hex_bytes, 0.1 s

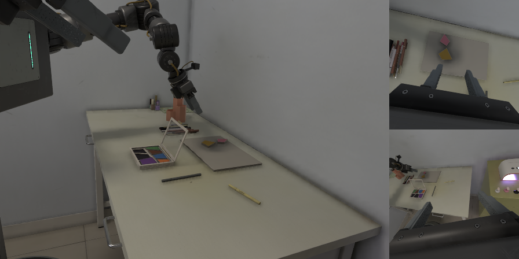R -124 4 363, 61 56 56, 67 1 -74, 110. L 18 244 1045, 51 84 19, 36 0 -93, 54. Camera 420, 2 30 95, 100 -6 0

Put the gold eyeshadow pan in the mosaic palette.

8008008008008008000008617C29199157FE671824
